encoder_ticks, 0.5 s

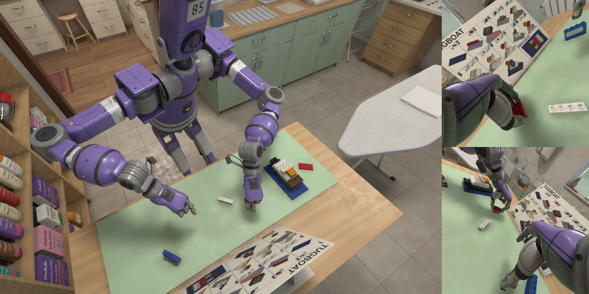R joints 103 97 -85 126 86 -48 4, 402 -334 1002, 0 0 -100, 90 44 0, 61, tips 15 -4 125, 15 99 126, 6 43 74, -10 40 66. L joints 94 11 -83 85 48 -62 40, 540 -119 921, 0 0 -100, -78 62 0, 26, tips 15 -24 124, 24 -65 126, 7 -66 125, -10 -42 57. Torso joints 452. Base. Camera 733 -429 1729, -45 42 -79, 71 71 -3
3222,3152,1082,3479,3023,1503,2091,61,15,-4,125,15,99,126,6,43,74,-10,40,66,3119,2174,1107,3015,2594,1347,2498,26,15,-24,124,24,-65,126,7,-66,125,-10,-42,57,452,0,0,2048

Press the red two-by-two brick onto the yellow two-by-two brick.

3221,3151,1082,3478,3022,1503,2091,61,15,-4,125,16,99,126,6,44,74,-10,41,66,3156,2298,1153,3010,2881,1400,2074,11,18,-54,114,22,-49,120,6,-52,119,-10,-43,56,452,0,0,2048
